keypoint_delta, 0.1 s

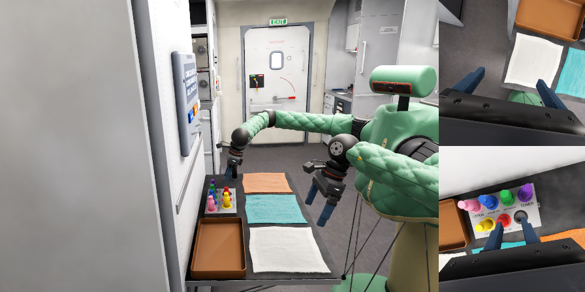R 9 552 1219, -35 94 1, 4 0 100, 38. L 268 459 729, -34 94 1, 2 0 100, 110. Base. Camera 694, -2 31 95, 100 5 0

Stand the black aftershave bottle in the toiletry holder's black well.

R506499543501501500501501500 L500500501 B500500500
